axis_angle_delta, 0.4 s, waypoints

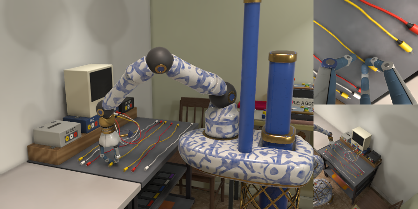R 497 169 15, 2 -18 -98, -9 98 -18, 17, tips 0 -34 147, 7 2 144, -7 2 145. Base. Camera -211 1329 608, 38 -89 -25, -92 -39 -2

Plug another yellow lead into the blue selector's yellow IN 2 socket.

position: 0.0 -0.1 2.1; rotation: -0.01 0.01 -1.00 0.5; gripper: 0.2; thumb: 0.0 0.0 -0.1; index: -0.8 0.0 -0.4; middle: 0.8 0.0 -0.3
base: 0.0 0.0 0.0
